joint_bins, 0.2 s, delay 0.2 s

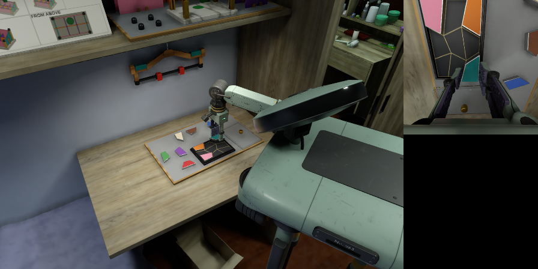R joints 97 104 -78 103 -74 98 -57, 572 -335 63, 0 0 -100, 91 -42 0, 35. Torso joints 588. Base. Camera 41 593 943, 43 -64 -63, -84 -54 -2

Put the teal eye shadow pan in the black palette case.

128 127 126 129 126 127 128 63 128 128 128 128
